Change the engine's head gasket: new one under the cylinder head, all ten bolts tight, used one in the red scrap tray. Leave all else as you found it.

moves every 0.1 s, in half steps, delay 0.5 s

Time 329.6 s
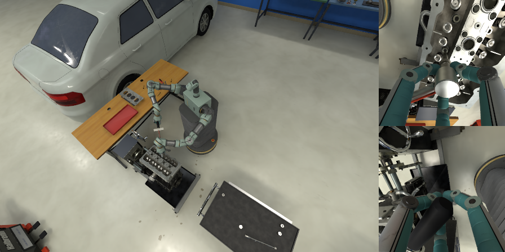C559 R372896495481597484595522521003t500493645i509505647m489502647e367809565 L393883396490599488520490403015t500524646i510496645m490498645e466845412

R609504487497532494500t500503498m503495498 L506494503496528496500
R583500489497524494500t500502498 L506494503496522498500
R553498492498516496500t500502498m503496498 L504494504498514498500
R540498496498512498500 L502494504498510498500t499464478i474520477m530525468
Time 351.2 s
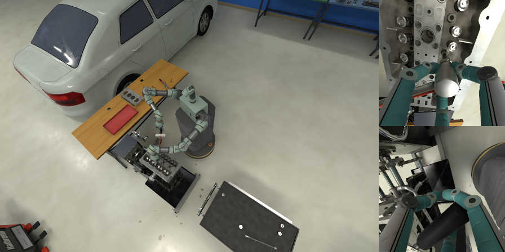C559 R375899478481597487597521513019t500490647i511503647m493531646e357806540 L380885378493599486509487401015t500524645i512497646m492496645e449847399

R392484485498486502500i493505499 L500496500500476502500
R387484482500486502500 L500496500502476502500
R383482476500484502500i492506498m514441478 L498496500502474502500
R380480470500482502500i491506498 L498496500502474502500
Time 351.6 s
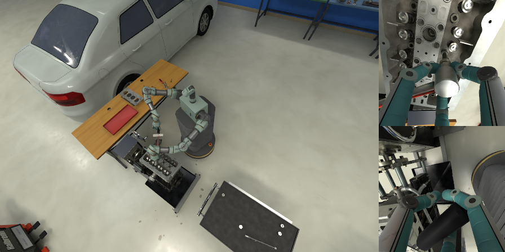C559 R365898477481597487595522524018t500490647i510503646m494530645e355810546 L380885378492599487519488402015t500524645i512496646m492496645e450847398

R378480467500480504500 L498496500500472504500
R377478461502480504500i489505497m512443479 L500496500500470504500
R376476453502478504500 L500496500502468504500
R380474444502476504500i489504496e501532436 L498496500502468504500
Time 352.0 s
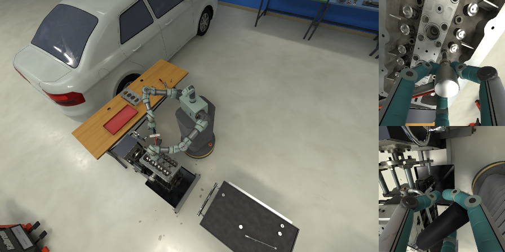C559 R353896474481597485591523534018t500490647i511504647m495529645e354813548 L380885377492599487530490405015t500524645i512496646m492496645e450846398

R392476445500478504500i490501496e505528431 L498496500502472504500
R408476447500482504500i498499499m510467480 L500496500500476502500
R429478459500488502500i503497501m509471482 L500496500500482502500
R446480467500492500500i505497501m508472483 L500496502500486502500
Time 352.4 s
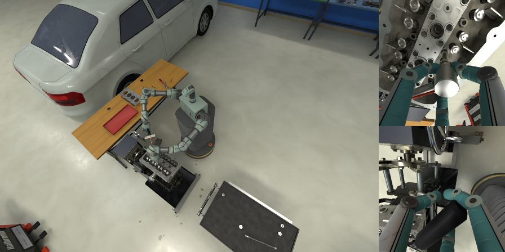C559 R335894468481597484584524549010t500490647i511507648m496517645e352819544 L379885377492599487546492412015t500524645i512496646m491496645e450846398

R464484480t500504498i505496501m507473484
R477486488498502500500t500505497m506474485 L500496502500496500500
Rt500506497m505475486
Rt500507497m504476488
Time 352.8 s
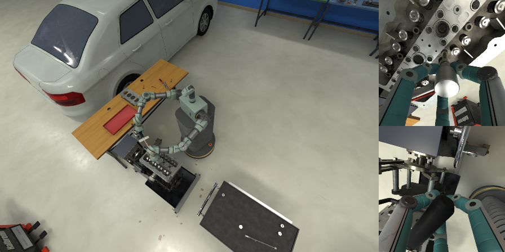C559 R321892460482597482575525561003t500487648i503511645m496498643e352823537 L379885377492599488559495419015t500524645i511496646m491497645e450845398

Rt500507497m503478489
Rm502479489
R490488497t500508496m501480490
R498490504498508498500m501481491 L502496504498502500500
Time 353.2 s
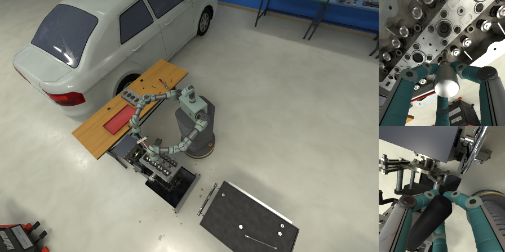C559 R315891456482597482571525565004t500486648i508506646m495496643e353825531 L379885377491599488564496423015t500524645i511495646m491497645e451845397

R514492515498514498500t500508496m500482492 L505494506496508502500
R522488520498516496500m500482494 L507490507494510503500
R516482516m499483495 L507484507
R507472509t500508496m500486496 L507476507498504500500
R503466506t500509496m500487496 L505468508
R509466511500506498500t500510496m500488497 L507468507498504498500
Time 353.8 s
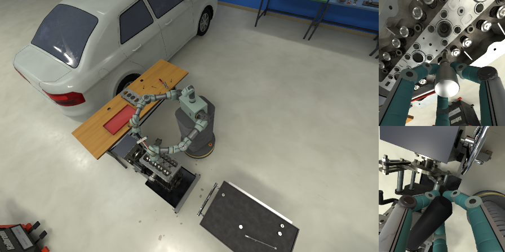C559 R315890456482597482571526565004t500488647i509505646m493497643e353825532 L379885377492599487564496423015t500524645i511495646m491497645e451845398

R524476520500510498500m499489498 L507474507498508498500
R543488530498516498500t500512495m499490498e501478524 L507484505498512496500
R556498536498518498500m499491499e501476532 L506490503498516496500
R566502539496522496500t500513495m499492499 L506492503496518496500
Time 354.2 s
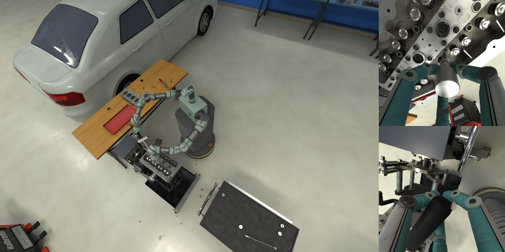C559 R318890459482597482575525561004t500488647i509505646m492497644e352823536 L379884377490598486561495421015t500524645i511495645m490497645e453845396

R575506542497524494500m498491498 L506494503496522496500
R585508545497528494500t500512494m498491497 L506494503496524496500
R595510546497530494500t500512494m499492497 L506494503498528496500
R607510545497534494500m499492498 L506496503495530494500t499464477i473520476m529525470
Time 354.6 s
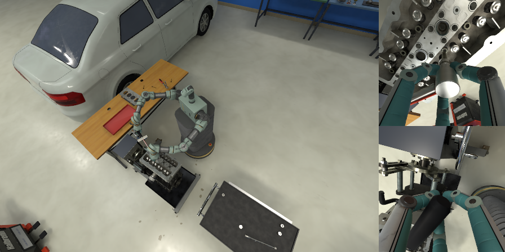C559 R322887462481597483578525557005t500487648i509505646m492498645e353818541 L380880378490599486556494418015t500524645i510495645m490497646e453843396

R617510542495536494500m499493498e513464507 L506496503495534494500
R627512539497538494500m499494499 L506496503495534494500
R632512532497538494500m499494499 L506496503495536494500
R635512526497540492500m499495499 L508496503495536494500
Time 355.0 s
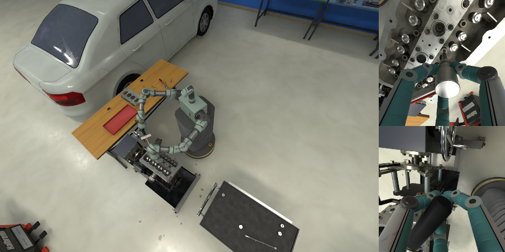C559 R335889469481597483586524545004t500490647i509505646m491500646e353814549 L380880378490598486545492411015t500524645i510495645m490497646e453844396

R635510518497538494500t500509495 L508496503495536494500
R636510512497538494500t500508495m499495499 L506494503495536494500
R637508504497538494500 L506492503495536494500
R636508496495540492500t500506496 L506492503495536494500
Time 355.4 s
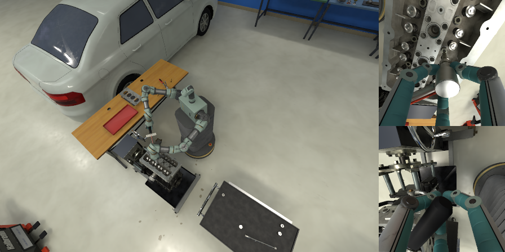C559 R352891476481597485593523529003t500491647i509505646m491502646e355809550 L380880378490599486528489405015t500524645i510495645m490497646e453844396

R636506490495540492500m499495499 L506494501495536494500
R621506485497534494500t500505497 L506496503496532496500
R595504486498526496500 L504496504496524496500
R565500489498520496500t500504498m499496500 L504494504496516498500
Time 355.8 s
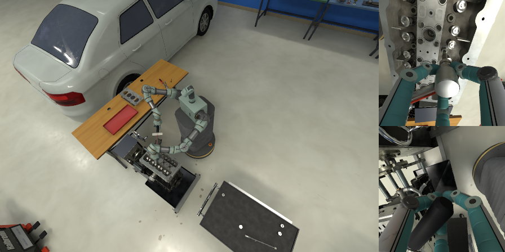C559 R375894479481597487598520508002t500493646i509505646m491503646e359801542 L381880378490599486506487401015t500524645i510495645m490497646e453845396

R546498493498514496500 L504494504496512498500
R530496497500510498500t500503498 Lt499464477i474521477
Rt500503499m500496500
Rt500503499m500497499
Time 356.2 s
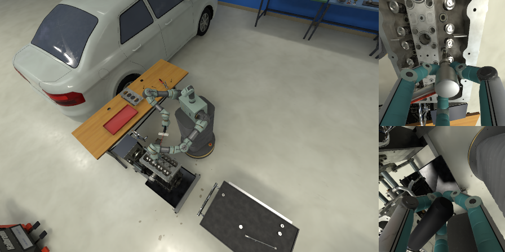C559 R397896478482598489598517486002t500493645i509505646m491504646e369795523 L381880378491599487484485402015t500524645i511495645m490497646e453846396

Rt500503499 L502492504498500500500
Rt500503499
hold
Rt500502499m500498500 L502494504
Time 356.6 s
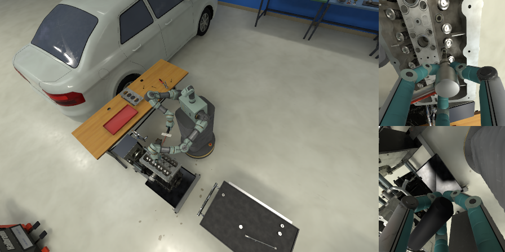C559 R407897476482598490596515476003t500492645i509505646m490504647e375793513 L382880378490599486475484404015t500524645i511495645m490497646e453847396

R502496502 Lt499464476i474521476m530524469
R502502502498500498500 L502500504
R502510500t500502499 L502504502
R500512502m500498499 L502508502
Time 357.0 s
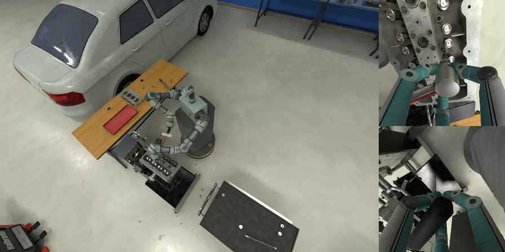C559 R408897476482598490596515476003t500491646i509505646m491504647e376793512 L382880378490599486475484404015t500524645i511495645m490497646e453847396

R500510500 L500506502
R500506502t500501499 L500504502
R502504502 L502502504
R500504502 L502504504498500500500
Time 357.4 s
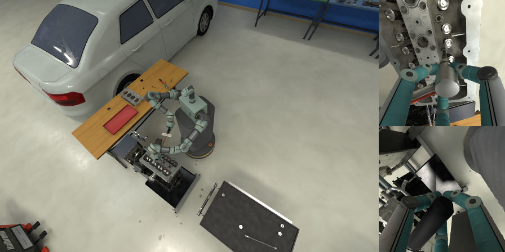C559 R408897476483598490596514476004t500491646i509505646m491505647e376793512 L382880378490599486475484404015t500524645i511495645m490497645e453847396

R500504500 L502504502
R500506500 L502506502
R500508500 L500506502
L502504504
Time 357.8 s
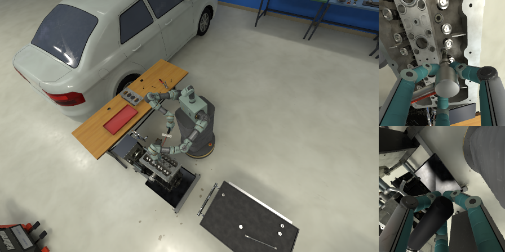C559 R407900475483598490596514476004t500490646i509505646m491505647e374796511 L381883378490599486475484404015t500524645i511495645m490497646e453849396

hold
hold
hold
R481494508500496502500 L500496504498494498500
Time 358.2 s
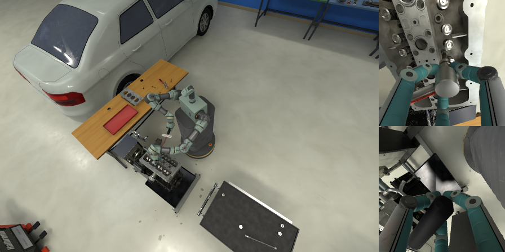C559 R407902475483598490596514476004t500490646i509505646m491505646e374797510 L381885378491599486475484405015t500524645i511495645m490497645e453850396

R461494512500490502500 L498496504498488498500
R441492516500484504500m500498500 L496496504500484498500
R435492517500484504500t500501500 L496496502500482500500t499464477i475521477
R429492517502482504500t500499501m501493499 L498496502500480500500
R421492516502482504500m503488497 L498496502500480502500
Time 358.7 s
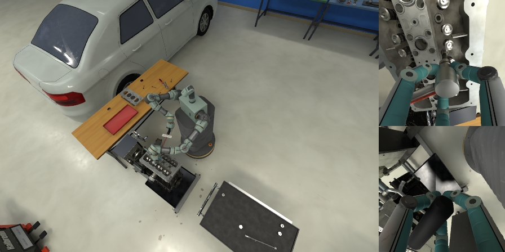C559 R407903475483598489596514476004t500490646i509505646m491505646e374798510 L381885378490598486475484405015t500524645i511495645m490497645e453850396

R411490513502482504500i499499500m504482497 L500496502500478502500
R403490512500482504500t500499500m506477495 L500496500500476504500
R398490509500480504500i498498499m507475494 L500496502500474504500
R394488505500480504500m507473493e457540587 L502496502502474504500
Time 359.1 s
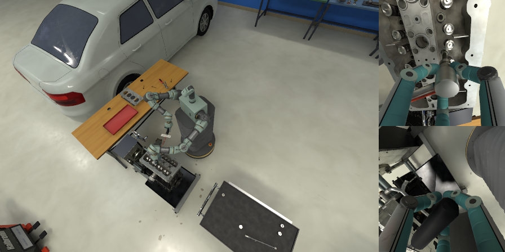C559 R399902477482598488598516485011t500491646i510506647m490517649e368799519 L380885378492599485483484403015t500524645i511496645m491496645e451849398

R390486501500478502500i497499499m508472493e457552587 L502496500502472504500
R385484496502476502500m507473492e460552581 L500496500502470504500e491502507
R380484490502474504500m507475492 L500496502500468504500
R380482486502472504500m505477492 L500498502500468504500
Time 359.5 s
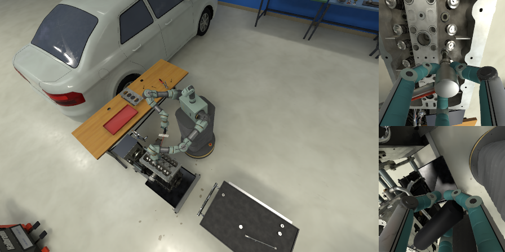C559 R387901478481597488598519499014t500490646i510506647m489521648e362802531 L380885378493599485496485401015t500524645i512496646m491496645e450848398

R379480480500472504500i500501500 L500498502502470504500
R381478474500472504500m503484494 L500496502502470504500
R384478468501472506500i501501500m503486495 L500496502502470504500
R387476461503470506500t500504499i501500500m502487495 L500496502503468506500
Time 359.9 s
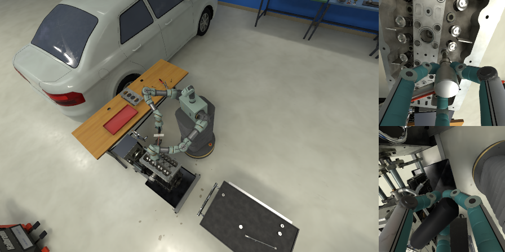C559 R369899478482597486597520514004t500490646i509504647m492507646e355809544 L380885378493599486512487402015t500524645i512496646m491496645e450848398

R391476457502470504500m502489496 L500496500503468506500
R397476453500470504500t500506498m501490496 L500496500503470506500
R402476450500470504500t500508497m501492497 L500496500502470504500
R408476449500472504500m501493497 L500498502502472504500
